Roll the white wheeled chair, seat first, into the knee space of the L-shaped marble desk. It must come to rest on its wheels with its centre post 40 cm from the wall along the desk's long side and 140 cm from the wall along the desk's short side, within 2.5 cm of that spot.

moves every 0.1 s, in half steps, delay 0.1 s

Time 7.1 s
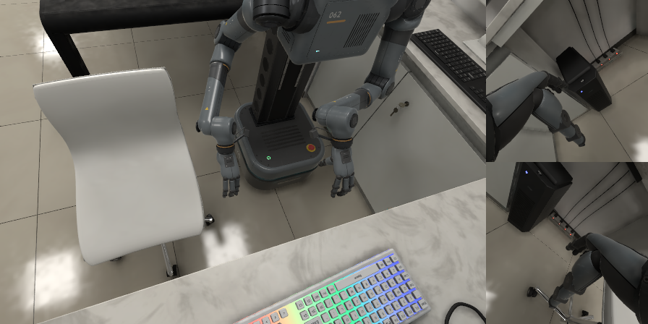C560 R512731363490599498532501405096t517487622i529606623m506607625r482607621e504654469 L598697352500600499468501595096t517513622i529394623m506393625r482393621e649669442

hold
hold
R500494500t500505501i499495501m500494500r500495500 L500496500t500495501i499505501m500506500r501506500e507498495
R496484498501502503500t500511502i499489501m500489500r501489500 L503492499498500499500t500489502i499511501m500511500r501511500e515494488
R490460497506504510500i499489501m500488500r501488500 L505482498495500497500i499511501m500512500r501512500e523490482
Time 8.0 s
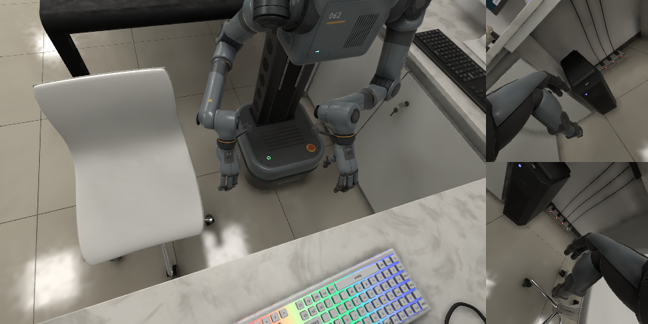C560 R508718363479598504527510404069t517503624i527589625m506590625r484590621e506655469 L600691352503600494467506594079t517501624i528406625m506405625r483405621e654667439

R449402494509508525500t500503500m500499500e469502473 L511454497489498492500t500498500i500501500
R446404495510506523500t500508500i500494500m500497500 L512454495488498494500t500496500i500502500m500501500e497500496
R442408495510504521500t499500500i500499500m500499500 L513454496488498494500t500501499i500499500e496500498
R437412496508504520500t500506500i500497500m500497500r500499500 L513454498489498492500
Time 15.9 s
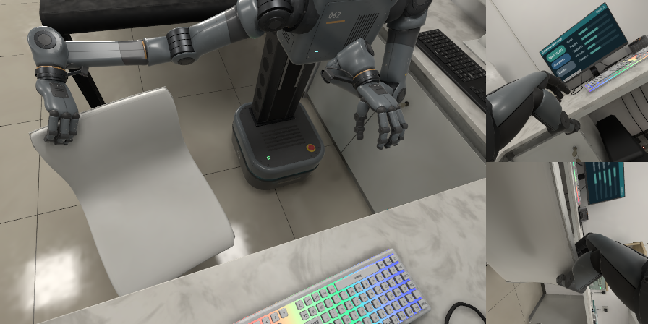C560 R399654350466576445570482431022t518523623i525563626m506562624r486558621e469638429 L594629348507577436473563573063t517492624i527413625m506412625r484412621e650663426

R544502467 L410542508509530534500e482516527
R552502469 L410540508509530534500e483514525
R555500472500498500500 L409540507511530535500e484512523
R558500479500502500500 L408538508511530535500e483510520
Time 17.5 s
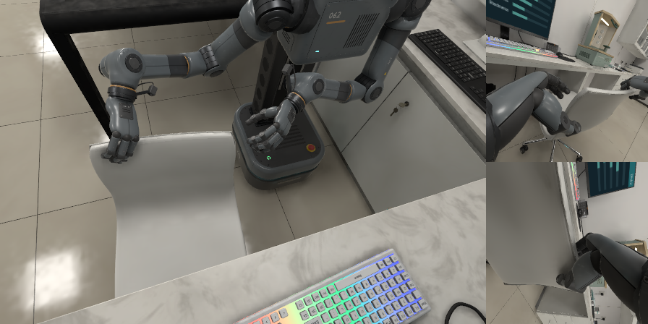C560 R436654340453576455551483416022t519524623i525565626m506562624r487557620e490659441 L524652364416552484492518598065t517494624i527413625m506412625r484412621e636668435

Rt497529490i498476490r500498499
L501500498t500497500i500503500m500503500r500503500
L496502487500502500500t500495500i500505500m500505500r500505500e508490477
L488508471500506500500m500505500e511480452
Rt496528490r500499500 L474518450500510500500t500495500i500505500m500505500r500505500e507468429
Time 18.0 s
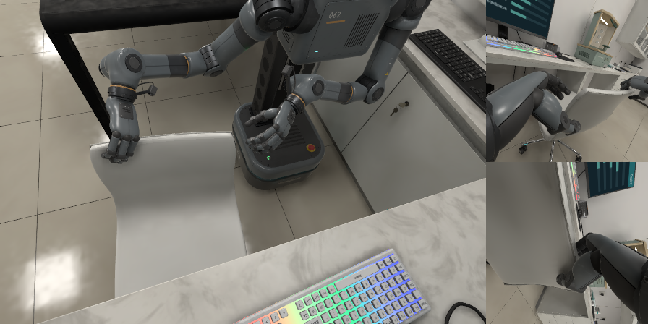C560 R436654340453576455552483416022t519525623i525565626m506562624r487557620e490659441 L523652362416552486494518598059t517491624i527416625m506416625r484416621e636667433

L459526440500512500500t500496500i500505500m500505500r500505500e502452413
L446532452500512500500t500496500i500505500m500505500r500505500e490448420
L443536470500510500500t500496500i500505500m500505500r500505500e477456441
L451530486500506500500t500496500i500505500m500505500r500505500e472470463
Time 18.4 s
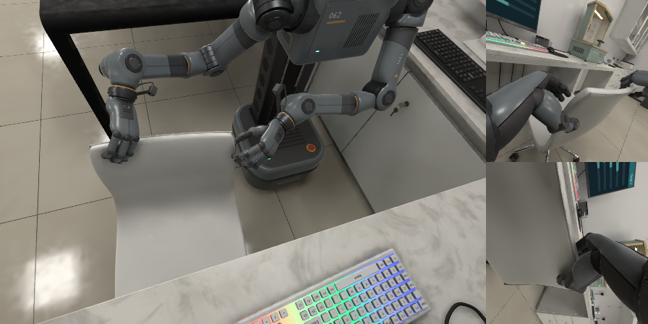C560 R436654340453576455551483416022t518525623i525565626m506562624r487557621e491659441 L514659351415552493503518598048t517486624i526422625m506422625r485421621e636658417

L460524495t500496500i500505500m500505500r500505500e471480478
L471518499t499496500i500505500m500505500r500505500e478488486
L482512500t499496500i500505500m500505500r500505500e487490491
Rt495528491m500494498r500498499 L489506499t500496500i499505500m500505500r500505500e493490492
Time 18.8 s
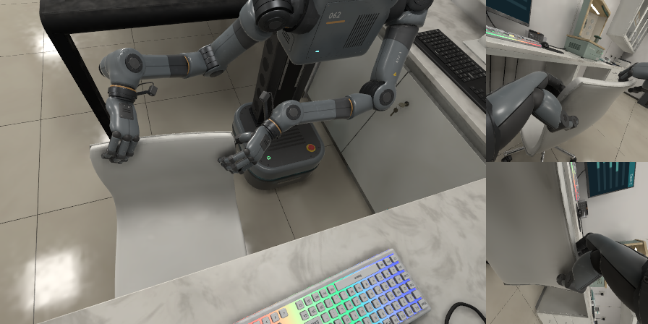C560 R436654340453576455551482416022t518525623i525565626m506562624r487557621e491659441 L506663350415552494504518598037t517482624i526428625m506428625r485427621e631653411

L494504499t500496500i499505500m500505500r500505500e497490492
L496502500t500496500i500503500m500505500r500505500e500492491
L497502501t500496500i500500499m500500499r500505500e501492489
Lt500495500i500499500m500499500r500505500e504490488
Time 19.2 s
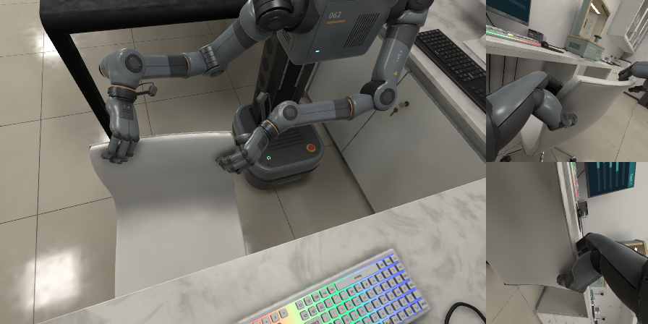C560 R436654340453576455551482416023t518524623i525565626m506562624r487557620e491659441 L505664350415552494504518598029t517477624i525432625m506432625r486434621e630651409

Lt500495500r500505500
L499502502t500499500r500501500
Lt501489498i500506499m500504499r500503499
Lt502479493i499513496m500507497
Lt503471490i499517495m500509497r500506498
hold
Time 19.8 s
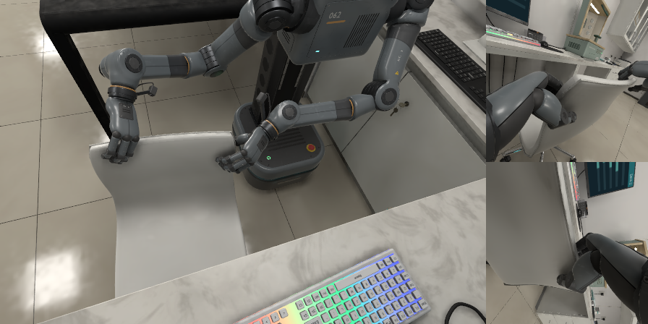C560 R436654340453576455551482416023t518524623i525565626m506562624r487557620e491659441 L504664350415552494504518598024t517472623i525432624m506432624r486435621e630650407

Lt503472490i499517495m500510497
Le501494494
R506500501
R508502502 L503500504e507492490
R515502506500494500500 L511500510500498500500e514492489
R525500508503492499500t495529490i498476490r500499500 L519500515500496500500e524494492
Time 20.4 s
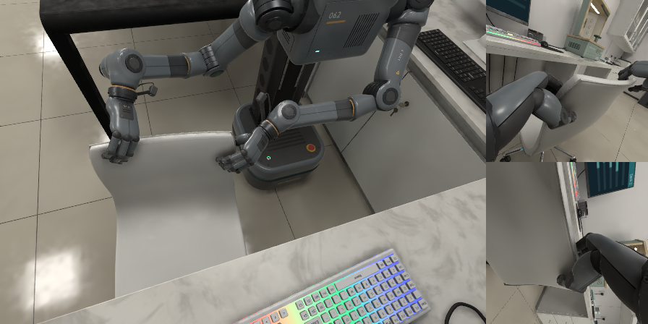C560 R436654340453576455551482416023t517524623i525565626m506562624r487557620e491659441 L504664350415552494504518598024t517472623i525432625m506432624r486435621e631649406

R537500508503490499500 L529500522502496501500e533494492
R544500502500490500500 L537502524502494501500e541492490
R551500493 L544502519502492501500e543496495
R553500485502496501500 L545500510503492499500e538504504
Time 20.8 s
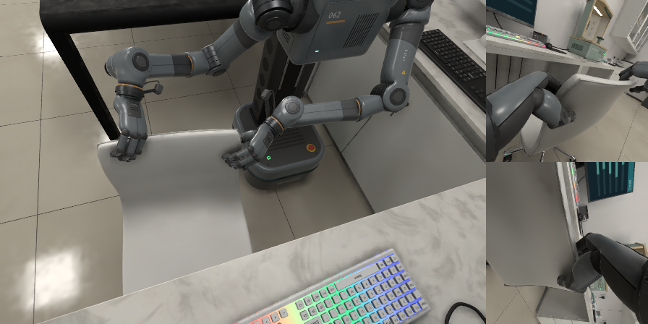C560 R442654342455576454554482417023t517524623i525565626m506562624r487557621e493660443 L510664353415552491500518598024t517472623i525431625m506431625r486434621e637647404

R548500469502502501500 L540502489501494498500e529502504
R541500451500506500500 L534502470500494500500e521498499
R531500440500506500500 L526502450502494501500e512492495
R522498437502506501500 L521502439e503488490
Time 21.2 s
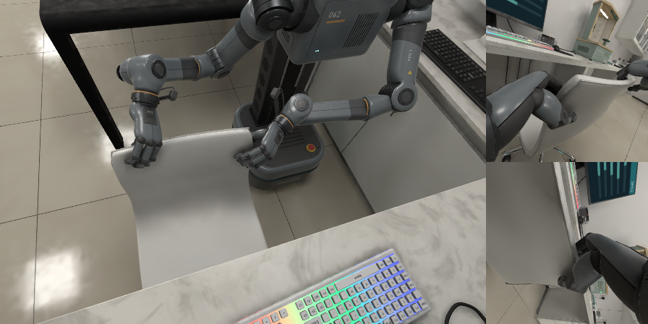C560 R451654336453576456551482416023t514523623i525563625m506561624r486558621e496662442 L518664353415552487496518598024t517474624i525433624m506433624r486436621e644648405

R513498437502504501500t500530490i498479492m500495498 L515502431t503469489i499513496m500505498e496484487
R506498440502502501500 L509502430e489484486
R503498443 L507502429498496499500e485484485
R500498444t502531490 L505502430
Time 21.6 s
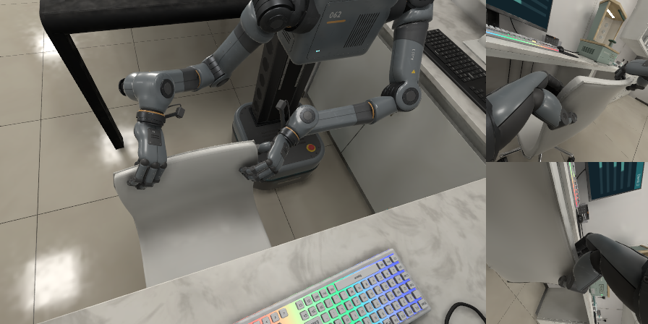C560 R455654324452577457548482414023t513523623i525562625m506562624r486559621e494662431 L521664342415552486495517598024t517475624i525435624m506435624r486438620e644645403

R498498447499502502500 L503502434
R497498449 L504504437
R498498461 L503504447
R498498470502500501500 L502504458e486480484
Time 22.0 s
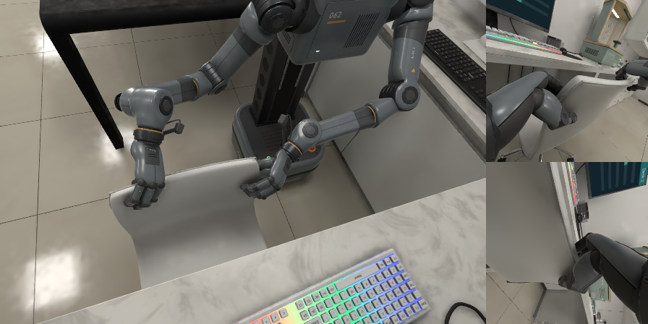C560 R456654311452576457547482414023t513523623i525563625m506562624r486559621e492661421 L521664330416552485494518598024t517475624i525435624m506435624r486438620e640642400

R498498483t503530491r500496499 L502504474e494476481
R497498492 L502504483501500498500
hold
L501504494500498500500
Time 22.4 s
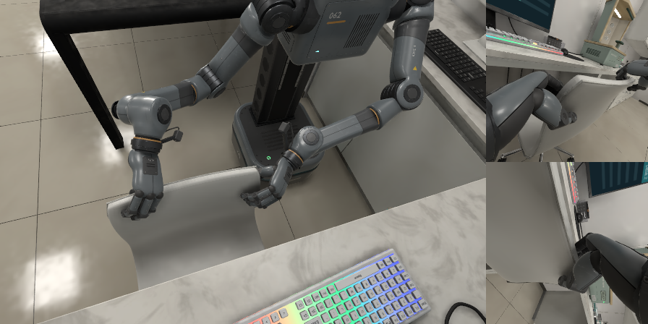C560 R456654305452577457548482414023t514523623i525563625m506562624r486559621e491660417 L522664323416552486494518598024t517475624i525434624m506434624r486437621e638638397

R499498502 L502504492
Rt504530490
Rt503523494i499484494m500496499r500497499 L501502494t501476492i499510497m500504499r500502499
R496496503t501508499i500494499m500498500r500499500 L501502494t500492498i500503499m500501499r500501500
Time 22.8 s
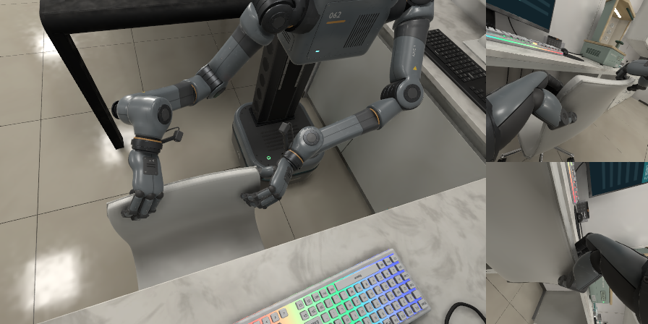C560 R456654305452577457548482414023t514523624i525563625m506562624r486559621e491660417 L522664323416552486494518598024t517475624i525434624m506434624r486437621e638638397

R498494504t499500500i500501500m500501500r500501500 L503500495t500501500i500499500m500499500r500499500
R498490504t499499500i500501500m500501500r500502500 L507498495t500501500i500499500
R500486504t499499500i500502500m500502500r500502500 L510496498t500501500i500498500m500498500r500498500
R503480506t500498500i500502500m500502500r500503500 L515492501t500501500i500497500m500497500r500497500
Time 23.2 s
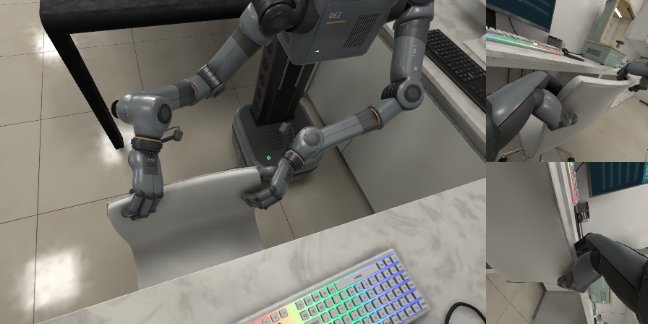C560 R456654305452577458548483414026t514521624i525565626m506564625r486560622e491660417 L522664323416552485494518598028t517478624i525433624m506434624r486437621e639638397

R505474507t500496499i501506499m500506499r499507500 L521486502t500505499i501494500m500494500r499492500
R511458510t502492499i501511499m500511500r499510499 L534478504t500510499i501489500m500489500r499489500
R513444514t502489499i501515499m500514500r499514500 L546472506t500516499i501485501m500484501r499484501
R514430521t502487500i502517500m500516501r498518500 L555466511t500516500i502482501m500483501r498481500e565470493
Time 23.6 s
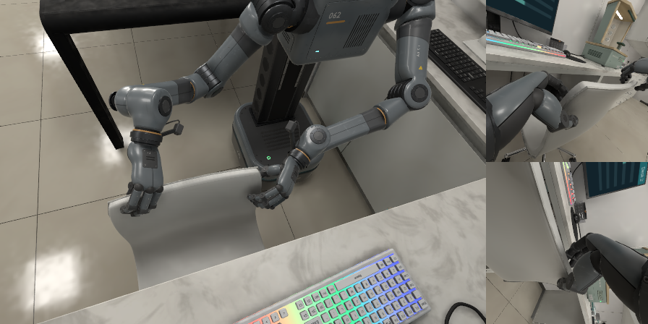C560 R457648307451576458547483414037t515517623i526571625m506570624r486567621e489658417 L527661323416552485493518598040t517483623i526427624m506427624r485429621e645637396

R511424526t501487500i501515500m500517500r499515501 L560462515m500487500r499486500
R508426533t501492500r499513500 L557462516m500493500r499491500
R506432537r499509499 L552466518t500501500i500498499
R503446538 L540472519r500498500
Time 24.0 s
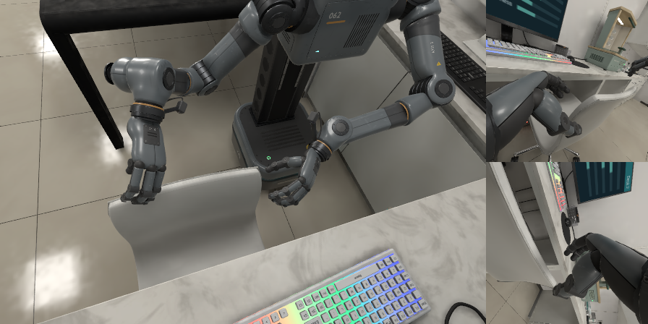C560 R459632312451576458547482414070t517503623i528590625m506590625r484586622e485654415 L540653326416552485493518598073t517498623i528409625m506410624r484411621e659631396

R500460534 L528480515
R500476522 L517488511e521480499
R500488513 L508494506e512486499
R499496506 L504498502e504496500
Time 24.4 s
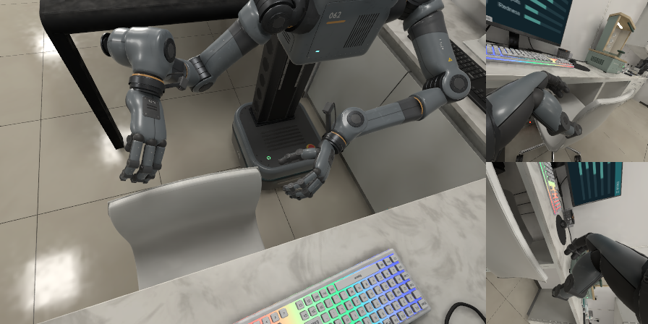C560 R460623319451576458547482414073t517502623i528591625m506591624r483592621e482652416 L547648329416552485493518598073t517498623i528409624m506409625r483409621e667627398

Le502500501
hold
hold
hold
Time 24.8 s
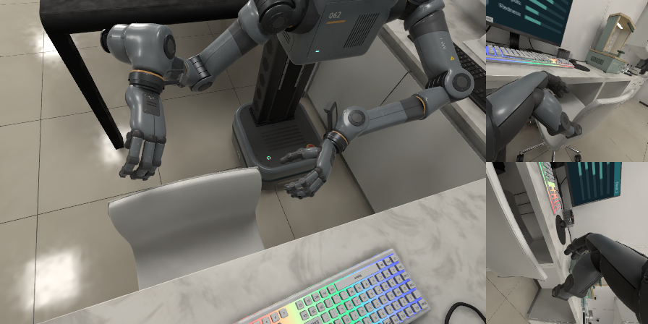C560 R460622320451576458547483414073t517502623i528591625m506591624r483592621e482652416 L547648330416552485493518598073t517498623i528409624m506409625r483409621e667626398

hold
hold
hold
hold
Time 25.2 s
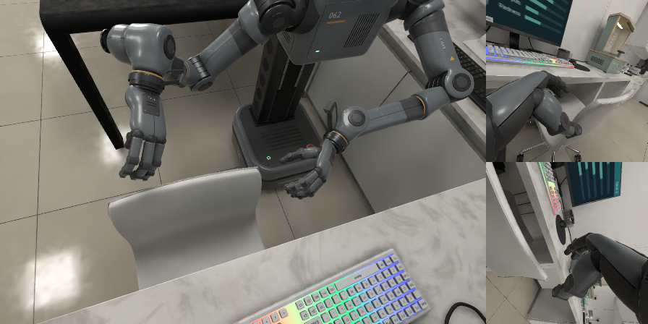C560 R460622320451577458547483414073t517502623i528591625m506591624r483592621e482652416 L547648330416552485494518598073t517498623i528409624m506409625r483409621e667626398

hold
